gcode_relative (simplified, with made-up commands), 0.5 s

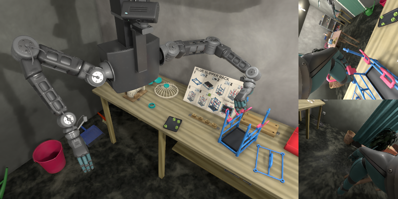R 288 -445 250, 0 0 -100, 100 0 0, 96, tips 15 -12 123, 21 106 124, 4 106 125, -13 107 122. L 504 449 274, 41 -2 -91, 7 100 1, 18, tips 15 -24 124, 15 -70 125, 6 -45 63, -10 -42 56. Base. Camera 945 -468 1078, -66 40 -63, 54 84 -3

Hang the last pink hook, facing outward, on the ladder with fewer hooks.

T2 G91 G1 X88.9 Y-21.0 Z-43.7 A-0.7 B-8.9 C6.8 S2.7
